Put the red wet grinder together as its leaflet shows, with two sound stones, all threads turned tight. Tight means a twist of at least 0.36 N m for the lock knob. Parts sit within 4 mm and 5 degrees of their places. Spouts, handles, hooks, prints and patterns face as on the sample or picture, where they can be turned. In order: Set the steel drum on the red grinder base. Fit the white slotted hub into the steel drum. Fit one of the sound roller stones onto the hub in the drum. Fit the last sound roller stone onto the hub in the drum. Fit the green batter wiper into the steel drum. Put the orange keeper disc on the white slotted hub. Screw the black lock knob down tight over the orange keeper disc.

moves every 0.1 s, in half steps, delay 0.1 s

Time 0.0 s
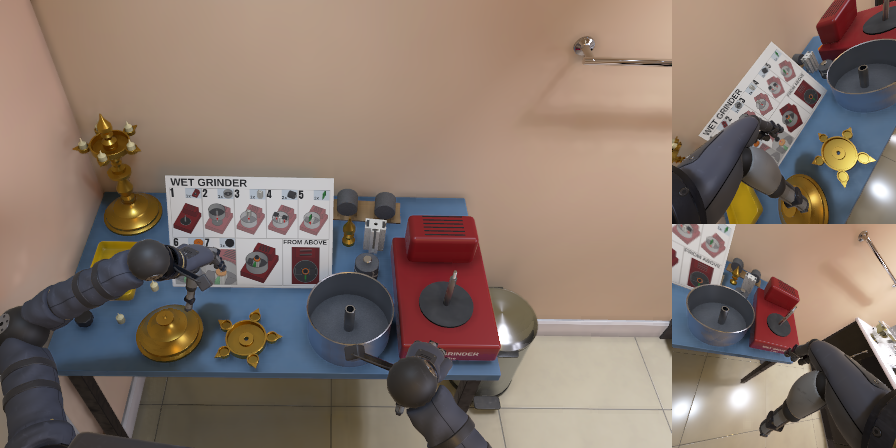C548 R544746376500600500545500589096t515488623i521606624m504606625r487607622l472604602e578732296 L440756434500600500455500411096t515512623i521394624m504394625r488393622l472396602e359747400

hold
L505492503500506500500
L509478509500518500500
L516476514500528500500
L521482517500536500500
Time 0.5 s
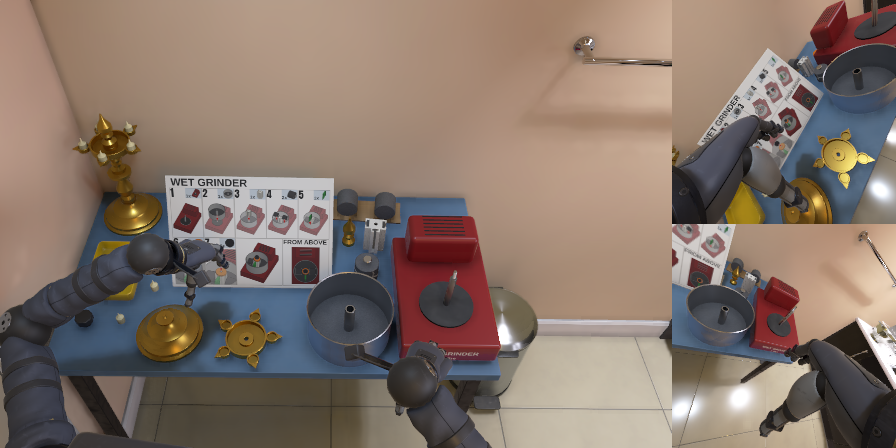C548 R544746376500600500545500589096t515488623i521606624m504606625r487607622l472604602e578732296 L441752436500600500445500416096t515512623i521394624m504394625r488393622l472396602e361746401

L523492519500540500500
L523498521500540500500
L521508519500536498500
L518518516502532498500
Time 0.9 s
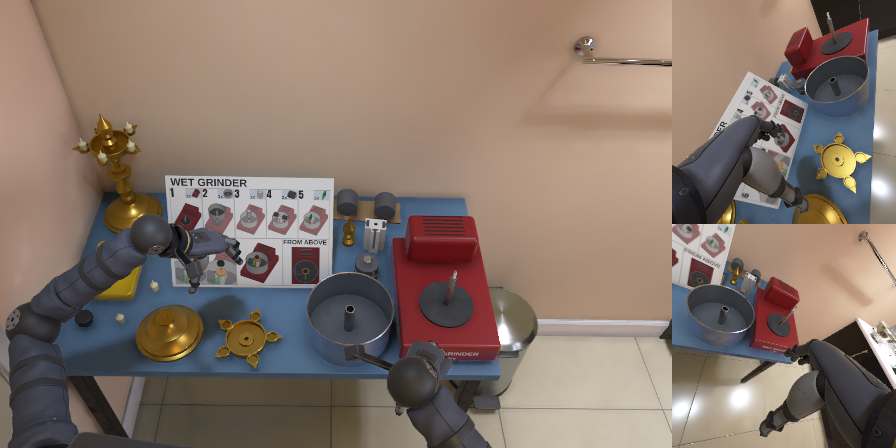C548 R544746376500600500545500589096t515488623i521606624m504606625r487607622l472604602e578732296 L446752440500600500424500435096t515512623i521394624m504394625r488393622l472396602e365747403

L512518510502522500500
L505510503
hold
hold
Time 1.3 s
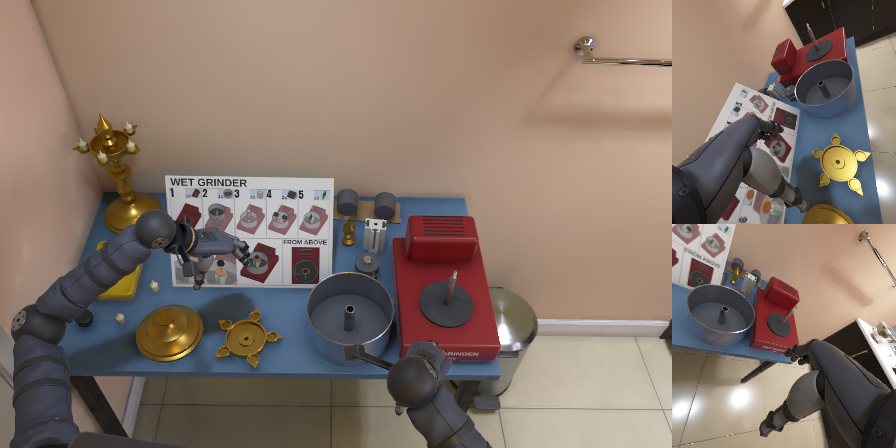C548 R544746376500600500545500589096t515488623i521606624m504606625r487607622l472604602e578732296 L448755442500600500418500443096t515512623i521394624m504394625r488393622l472396602e365749403

hold
R500498500 L500498500
R500492500e500492500 L500492500e500490500
R500484500e500484500 L500482500e498480500
R500476498e500474500 L500474500e498472500
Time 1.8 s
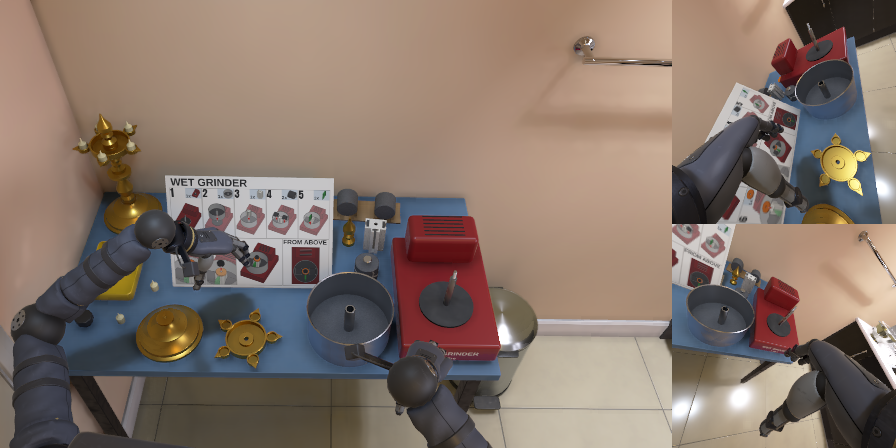C548 R544745376500600500545500589096t515488623i521606624m504606625r487607622l472604602e578731296 L448753442500600500418500443096t515512623i521394624m504394625r488393622l472396602e365747403

R500468498e500468500 L500468500e500468500
R500460500e500460500 L500462500e500462500
R500456500e500458502 L500456498e500458500
R500448500e498454502 L500448498e502454502
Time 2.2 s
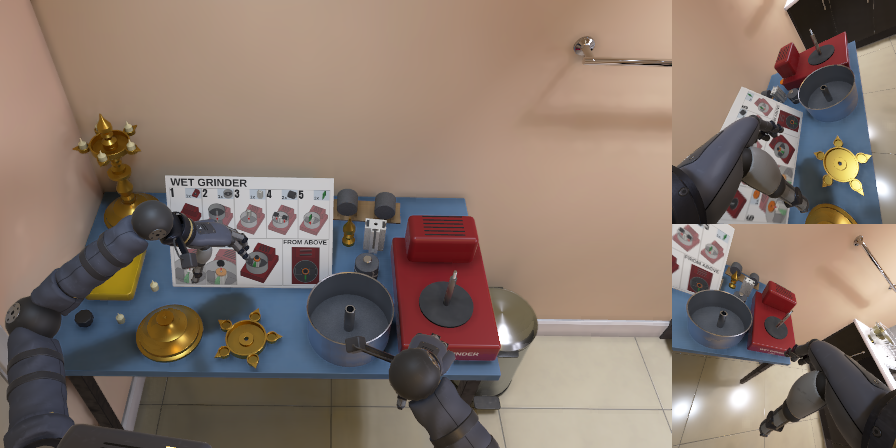C548 R544738376500600500545500589096t515488623i521606624m504606625r487607622l472604602e578723296 L448746442500600500418500443096t515512623i521394624m504394625r488393622l472396602e365739403

R500452500e498458502 L500452500e504458501
R500460500e500462502 L500460500e502462502
R500460500e500460500 L500458500e500460500
R500460500e500460500 L500460500e500460500
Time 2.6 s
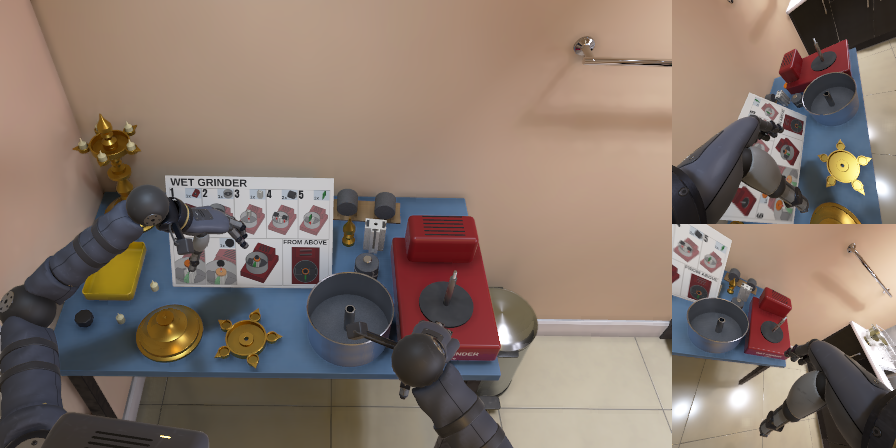C548 R544728376500600500545500589096t515488623i521606624m504606625r487607622l472604602e578714297 L448736442500600500418500443096t515512623i521394624m504394625r488393622l472396602e366730403

R500460498e500460500 L500460500e500460500
R498458500e500458500 L500458500e500458500
R500462500e500462500 L500462500e498462500
R500464500e500466500 L500464500e500466500
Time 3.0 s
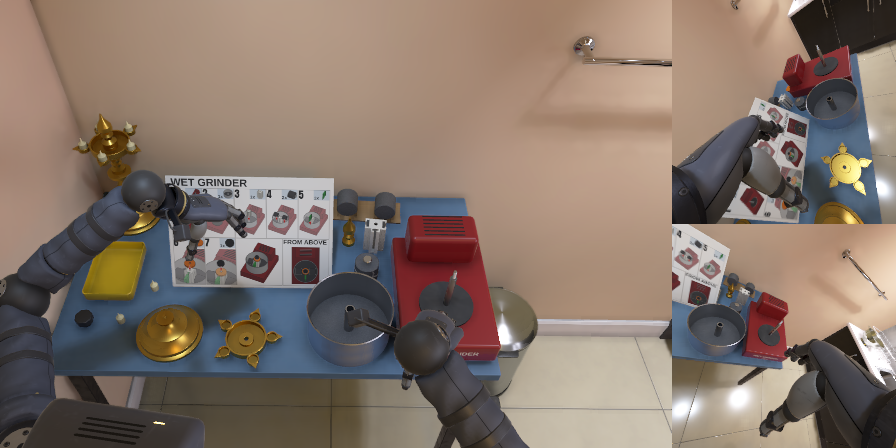C548 R544718376500600500545500589096t515488623i521606624m504606625r487607622l472604602e578705297 L448726442500600500418500443096t515512623i521394624m504394625r488393622l472396602e366721403

R500468500e500466500 L500468500e500466500
R500464500e500464500 L500464500e500464500
R500466498e500464500 L500466498e498464498
R500460498e500460500 L500460498e500460500
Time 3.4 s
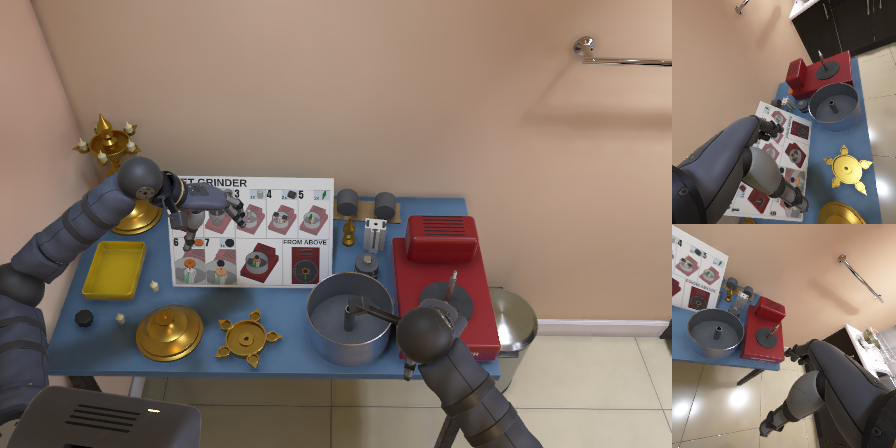C548 R544711376500600500545500589096t515488623i521606624m504606625r487607622l472604602e578698297 L448719442500600500418500443096t515512623i521394624m504394625r488393622l472396602e366714403

R500458500e500458500 L500458500e500458500
R500458500e500458500 L500458500e500458500
R500458500e500458500 L500458500e500458500
R500458500e500458500 L500458500e500458500
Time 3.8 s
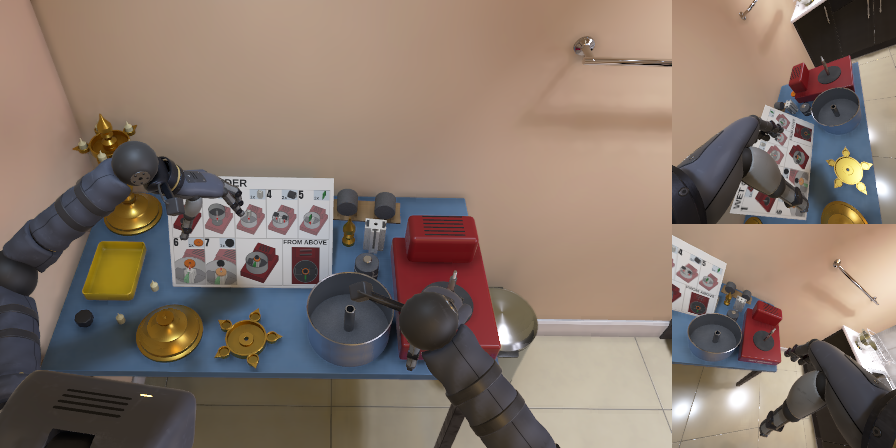C548 R544702376500600500545500589096t515488623i521606624m504606625r487607622l472604602e578689297 L448710442500600500418500443096t515512623i521394624m504394625r488393622l472396602e366705403

R500460500e500458500 L500458500e500460500
R500458500e500458500 L500458498e500458500
R500460500e500458500 L500460498e498458500
R500458500e500458500 L500458500e500458500
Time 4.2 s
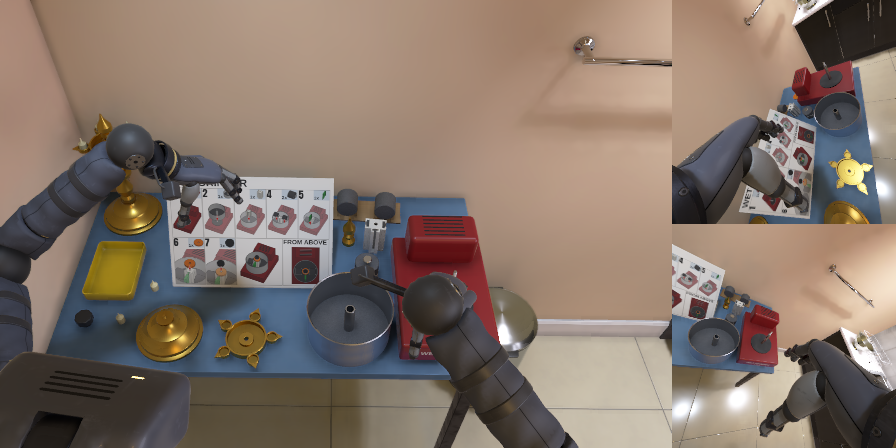C548 R544694376500600500545500589096t515488623i521606624m504606625r487607622l472604602e578680297 L448702442500600500418500443096t515512623i521394624m504394625r488393622l472396602e366696403

R500456498e500458500 L500456500e500458500
R500456498e500458500 L500456500e500458500
R500460500e500458500 L500460500e500460500
R500458500e500458500 L500458500e500458500
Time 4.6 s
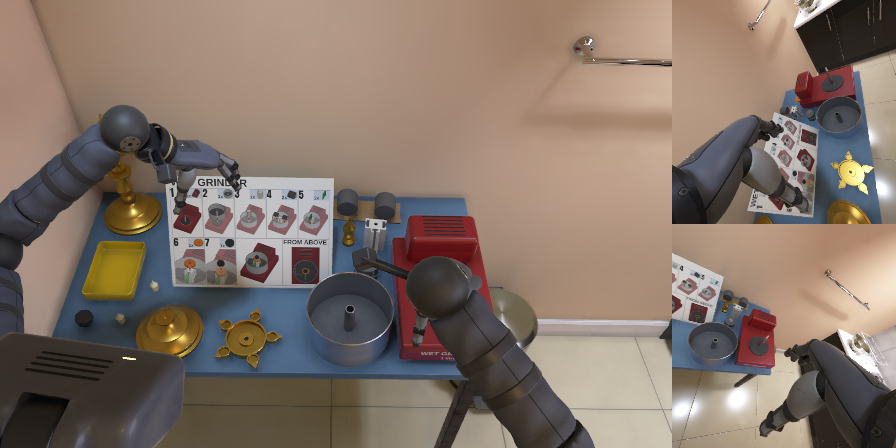C548 R544685376500600500545500589096t515488623i521606624m504606625r487607622l472604602e578671297 L448693442500600500418500443096t515512623i521394624m504394625r488393622l472396602e366687403

R500456500e500458500 L500456500e500456500
R500458500e500458500 L500458500e500458500
R500460500e500458500 L500460500e500460500
R500458500e500458500 L500458500e500458500
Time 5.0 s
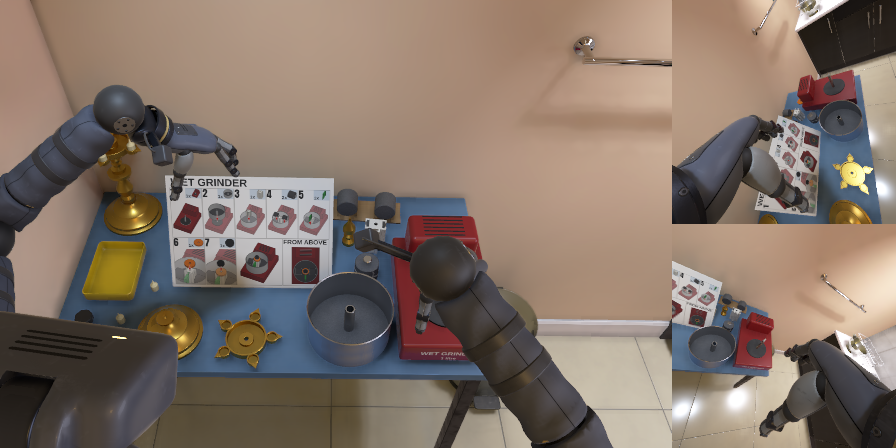C548 R544676376500600500545500589096t515488623i521606624m504606625r487607622l472604602e578662297 L448684442500600500418500443096t515512623i521394624m504394625r488393622l472396602e366678403

R500458500e500458500 L500458498e498458500
R500462498e500462500 L500462498e498462498
R498470498e502464498 L500470500e496464499
R500478500e501472496 L500478500e495470497
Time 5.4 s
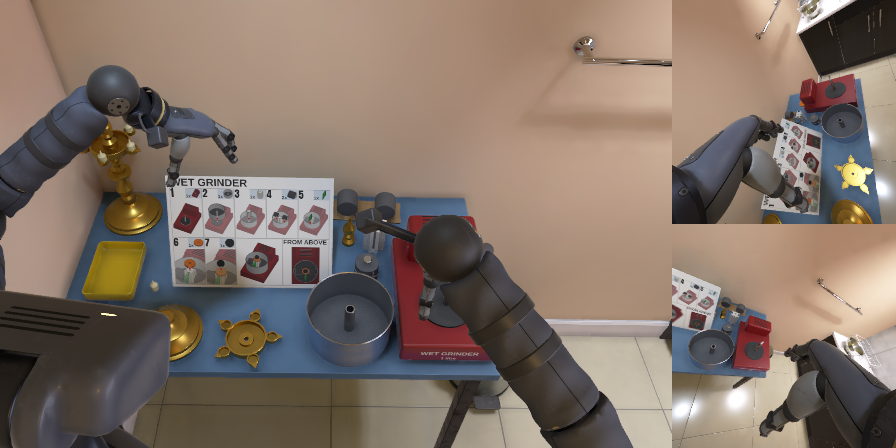C548 R544668376500600500545500589096t515488623i521606624m504606625r487607622l472604602e578654296 L448676442500600500418500443096t515512623i521394624m504394625r488393622l472396602e365669403

R500486500e500484500 L498488500
Re500494500 L500494500
hold
hold
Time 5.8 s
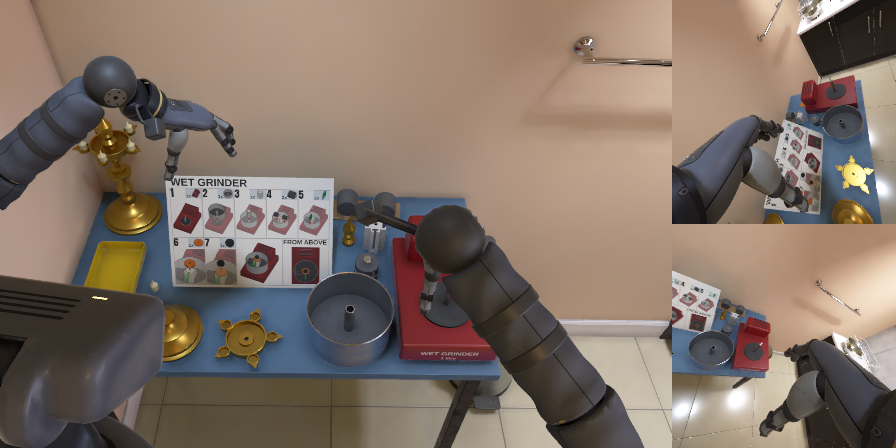C548 R544666376500600500545500589096t515488623i521606624m504606625r487607622l472604602e578652296 L448674442500600500418500443096t515512623i521394624m504394625r488393622l472396602e365667403

hold
hold
B502500498
B509500493
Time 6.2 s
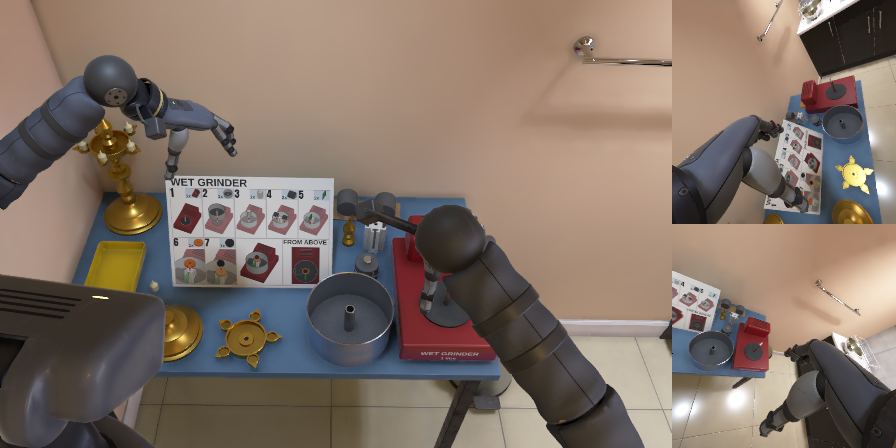C548 R544665376500600500545500589096t515488623i521606624m504606625r487607622l472604602e578652296 L448674442500600500418500443096t515512623i521394624m504394625r488393622l472396602e365667403

B520500485
B530499476
R510506511 B539499468
B548498463
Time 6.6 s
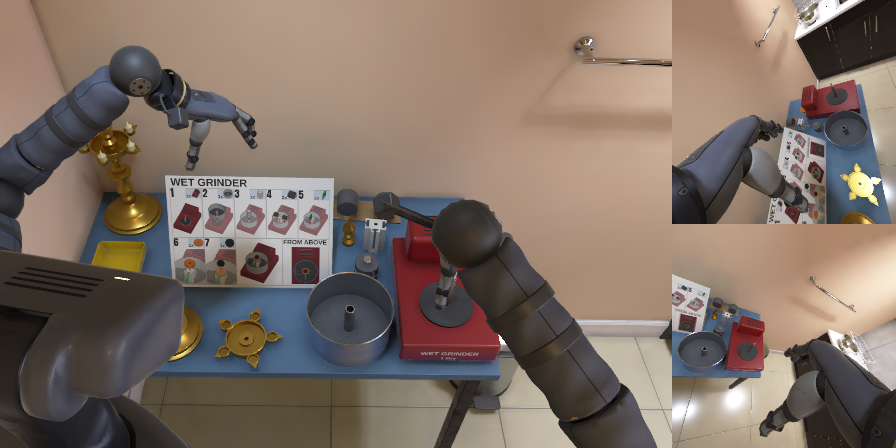C548 R554665379500600500551500586096t515488623i521606624m504606625r487607622l472604602e584651297 L463673451500600501414501448096t515512623i521394624m504394625r488393622l472396602e378667418

R507502503 L507502503 B555498458
R504500499 L504500501 B560497454
B563497451
B566497449
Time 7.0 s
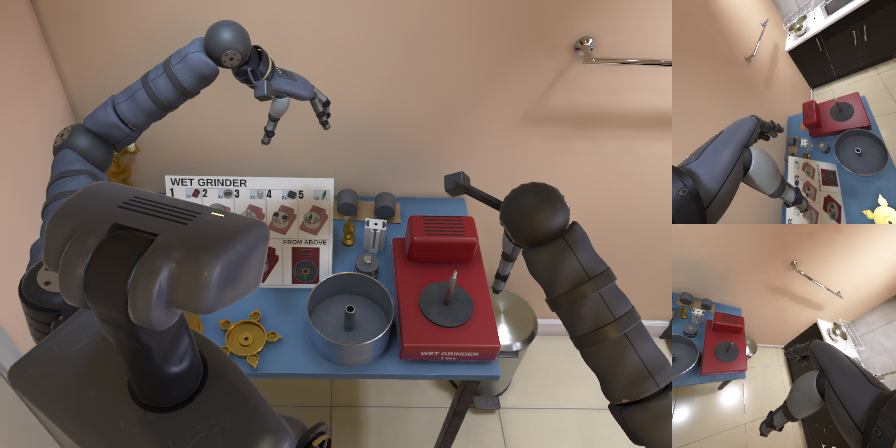C548 R582665385500600500563500577096t515488623i521606624m504606625r487607622l472604602e597652299 L503674470500600500407500462096t515512623i521394624m504394625r488393622l472396602e410667447

B567497449
B566497450
B563497451
B558497455
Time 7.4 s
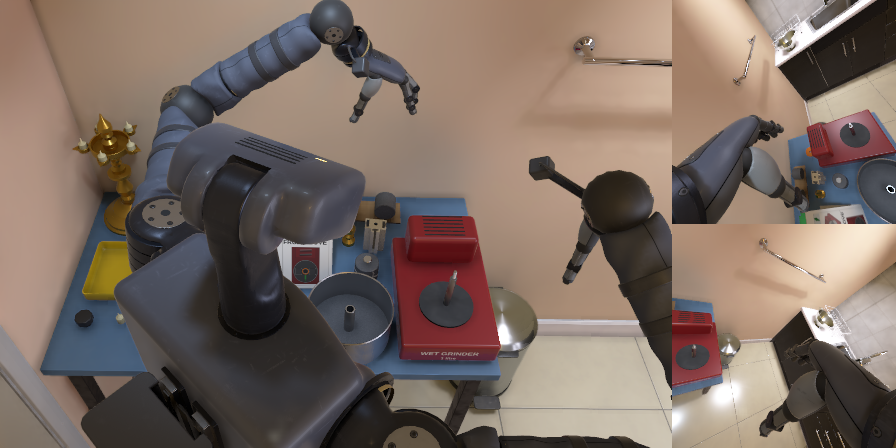C548 R607666387500600500573500568096t515488623i521606624m504606625r487607622l472604602e611652299 L540674482500600500403500475096t515512623i521394624m504394625r488393622l472396602e448667473

B552498460
B544498467
B536499473
B526499480
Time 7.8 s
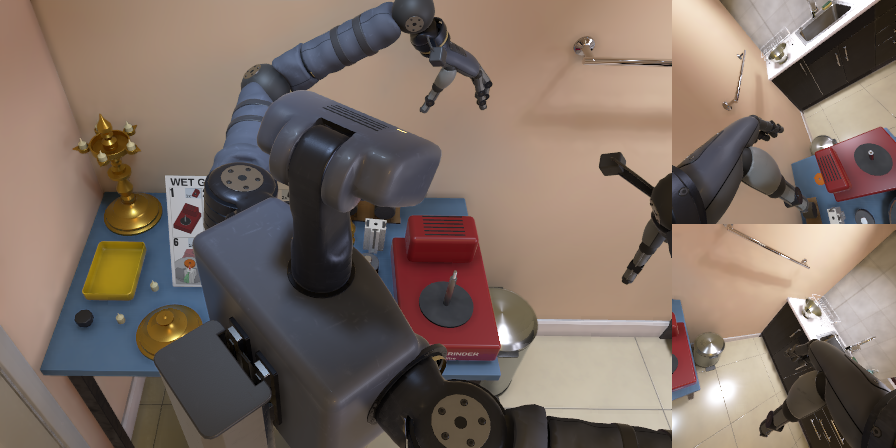C548 R627666385500600500580500560096t515488623i521606624m504606625r487607622l472604602e621652298 L570674487500600500401500485096t515512623i521394624m504394625r488393622l472396602e478667488

B516499488
R492496499 L490496497 B506499492
B501499486
B499499470
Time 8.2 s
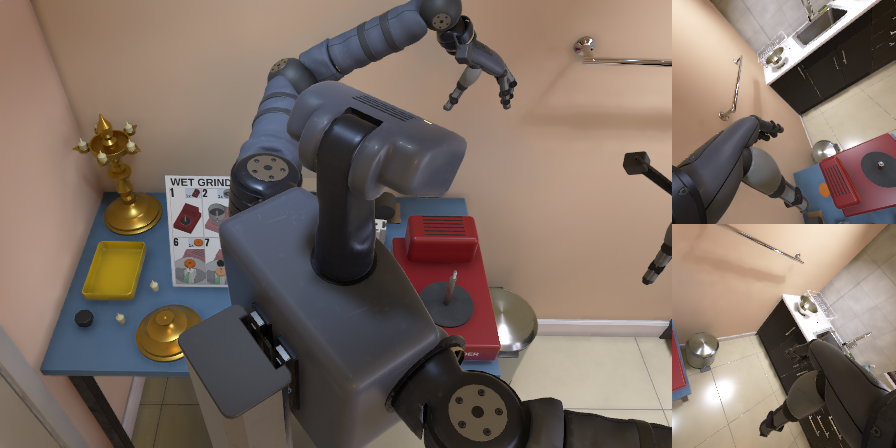C548 R630665382500600500582500557096t515488623i521606624m504606625r487607622l472604602e623652297 L578674486500600500401500489096t515512623i521394624m504394625r488393622l472396602e485667491

L499498496 B500499453
R508502494 L509500495 B500499449
B500499456
B500499474
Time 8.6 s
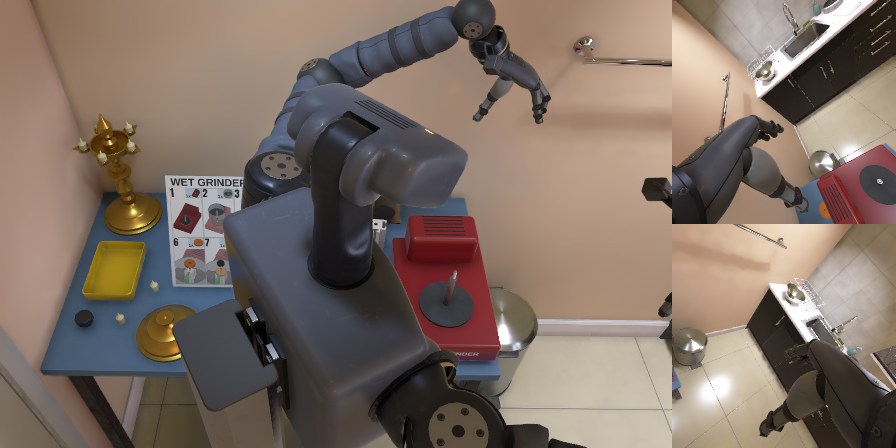C548 R634666365500600500589500546096t515488623i521606624m504606625r487607622l472604602e614652280 L595674474500600500400500502096t515512623i521394624m504394625r488393622l472396602e504667492

R493498504
R489496511 L487498510499500499500
hold
R500500503 L499502501
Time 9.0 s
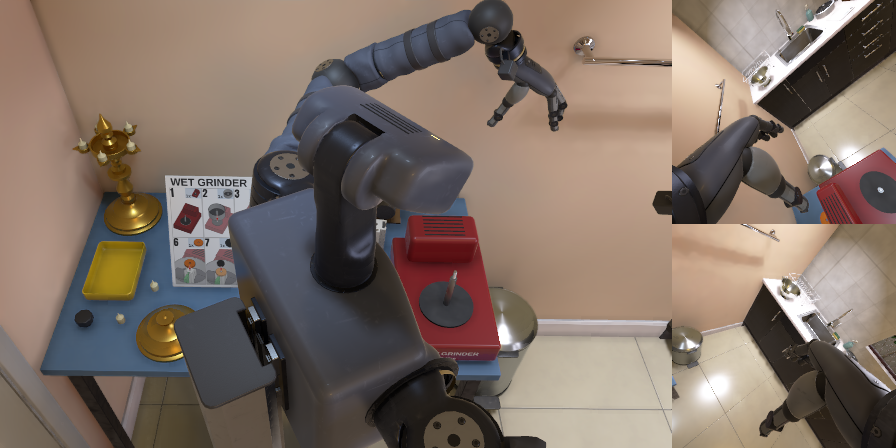C548 R633665364500600500589500545096t515488623i521606624m504606625r487607622l472604602e613652279 L595673474500600500400500503096t515512623i521394624m504394625r488393622l472396602e506667492

hold
hold
hold
hold
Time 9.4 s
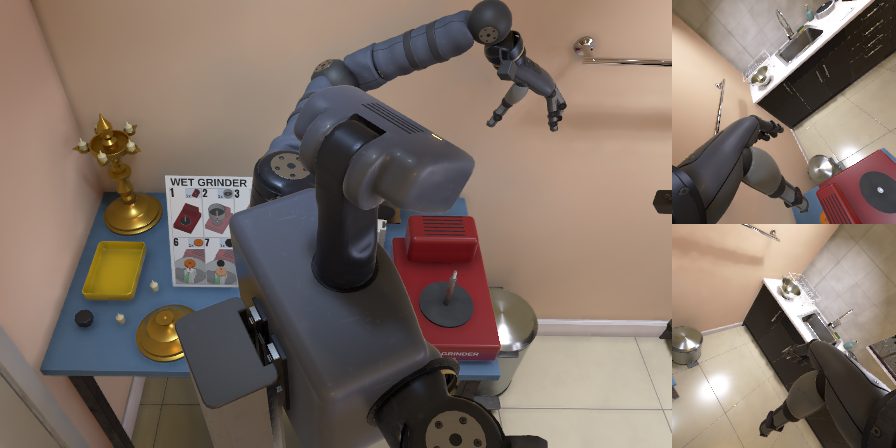C548 R634666363500600500589500545096t515488623i521606624m504606625r487607622l472604602e613652279 L596674473500600500400500503096t515512623i521394624m504394625r488393622l472396602e506667492

hold
hold
B500500500
Lr500502500
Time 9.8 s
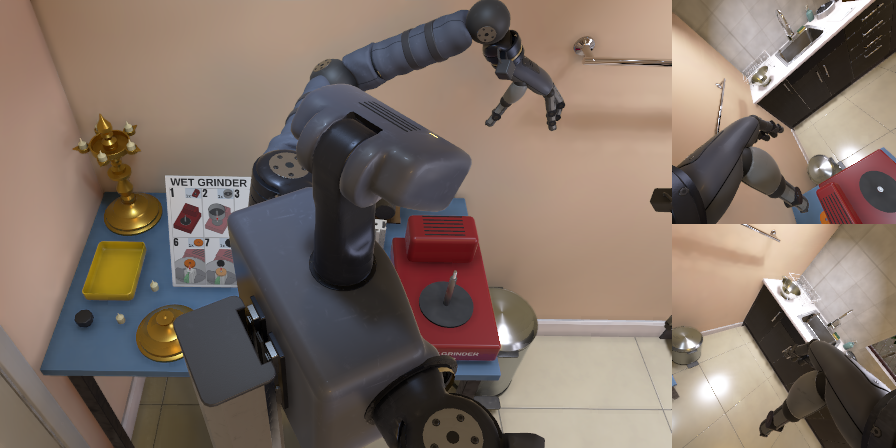C548 R633666364500600500589500545096t515488623i521606624m504606625r487607622l472604602e613652279 L596674473500600500400500503096t515512623i521394624m504394625r488393622l472396602e506667492

Li501500500m501500500r500520501l501508504
Li502500500r501552487l503537506
Li502500500m502500500r502563458l507561486
Lr502543447l506555457
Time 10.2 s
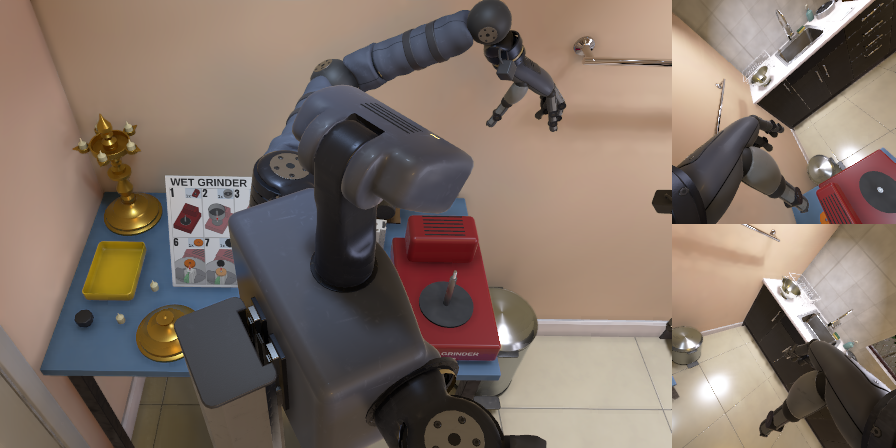C548 R633666363500600500589500545096t515488623i521606624m504606625r487607622l472604602e613652279 L596674473500600500400500503096t515512623i523395624m505394625r488445608l474434608e506667492

Lr502515460l505527453
Li501500500r501502485
Lr500500498l500499491
Lr500500497l500500497
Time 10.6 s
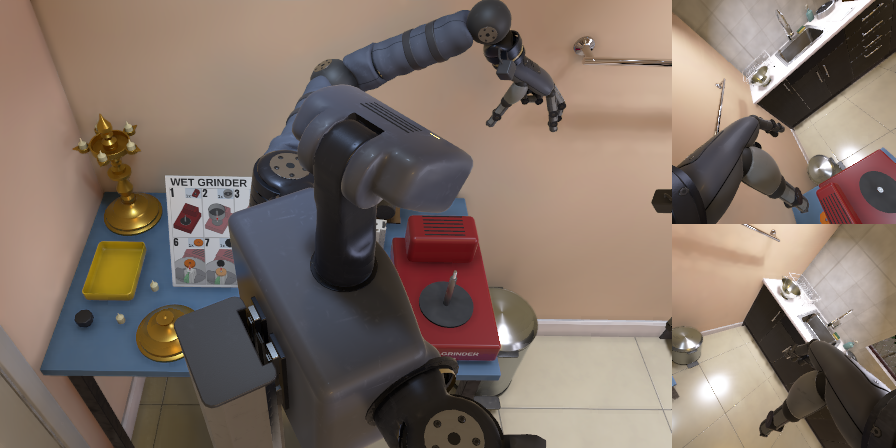C548 R633666363500600500589500545096t515488623i521606624m504606625r487607622l472604602e613652279 L596674473500600500400500503096t515512623i524395624m506394625r490460570l479461561e506667492

Rr500499500
Ri501500500m501500500r500480501l501492504 Lr500500498l500500499
Ri502500500m502500500r501448487l503463506 Lr500500499
Rr502437457l507439486
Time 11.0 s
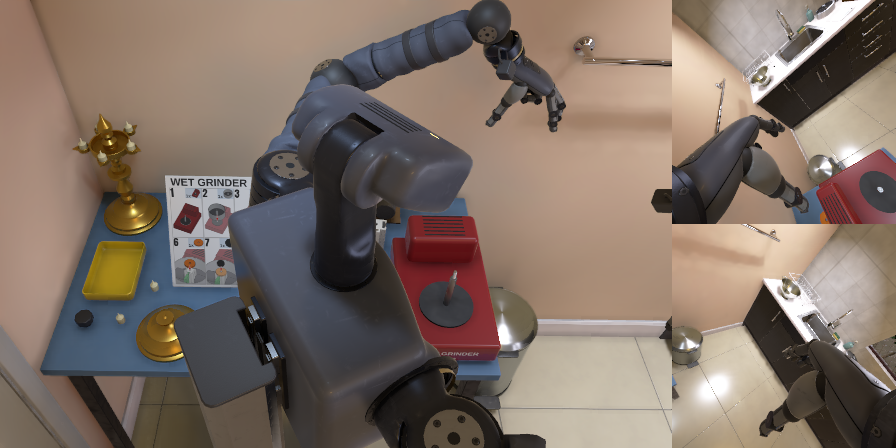C548 R633666363500600500589500545096t515488623i522605624m505606625r488583622l473592608e613652279 L596674473500600500400500503096t515512623i524395624m506394625r490460567l479461560e506667492

Ri502500500r502457447l506445457
Rr502485460l505473453
Rr501498486
Rr500500498l500501491
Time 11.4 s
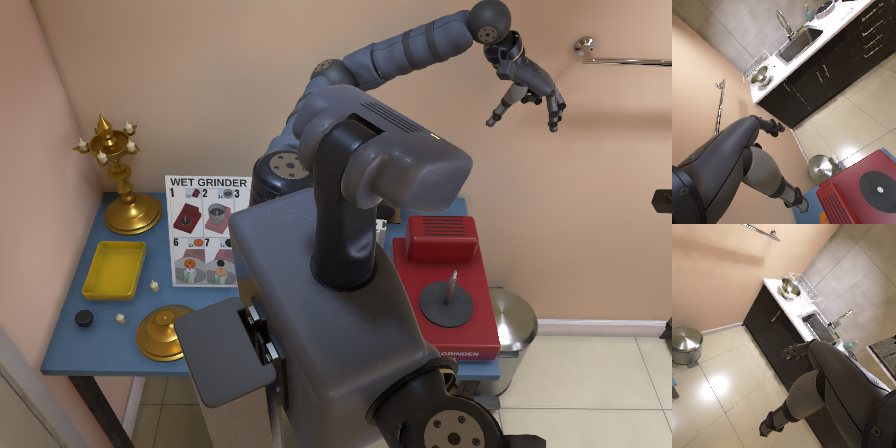C548 R633666363500600500589500545096t515488623i524605624m506606625r490540569l479539563e613652279 L596674473500600500400500503096t515512623i524395624m506394625r490460566l479461560e506667492

R499502501t500504501i500493501m500496500r500500497l500500497 L497502500t500496501i500507501m500504500
R487512507500494500500t500512501i500485501m500488500 L487514499500504500500t500488501i500515501m500512500
R474528514500488500500t500511501i500486501m500488500 L473530496500508500500t500489501i500514501m500512500
R455548525500478500500t500513500i500489500m500488500 L452552494500514500500t500487500i500511500m500512500
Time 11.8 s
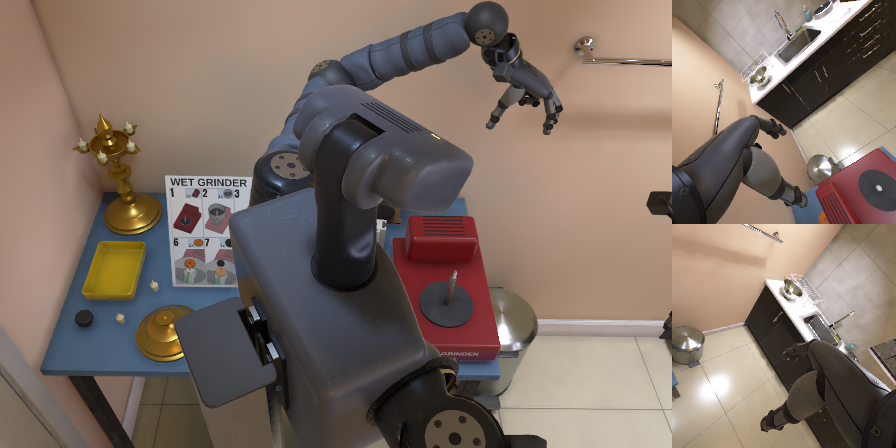C548 R631668365500600500587500549082t515498624i524592626m506596625r490540567l479539560e614653279 L593677473500600500400500506081t515502624i524408626m506404625r490460566l479461560e502669492

R439564535500472500500t500512500i500489500m500488500 L435570494500520500500t500488500i500511500m500512500
R429572539500468500500t500513500i500489500m500488500 L426580494500522500500t500487500i500511500m500512500
R428576541500466500500t500513500i500489500m501488500 L424582494500522500500t500487500i500511500m500512500
R429576542501466501500t500512500i500488500m501488500 L425582492499522501500t500488500i500512500m500512500
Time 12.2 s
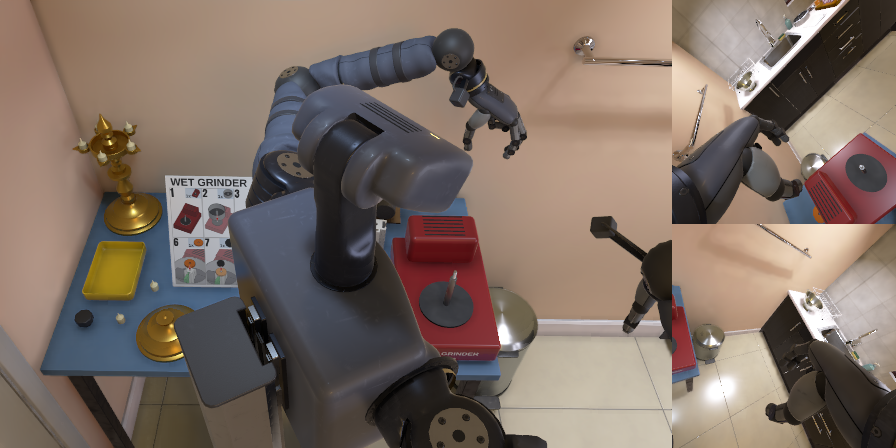C548 R617683373501600500574500567054t515512624i524579626m506582625r490540567l479539560e615660281 L579693471500600501402500521054t515488624i524421626m506418625r490460566l479461560e483673493

R430576541501466501500t500510500i500488500m500488500 L427582491499522501500t500490500i500512500m500512500
R430576538500466500500t500509500i500494500m500488500e508532523 L428582490500522500500t500491500i500506500m500512500
R430576538500466500500t500508500i500495500m500495500 L427582491500522500500t500492500i500505500m500505500
R429576539500466500500t500503500m500495500 L425582492499524501500t500497500m500504500
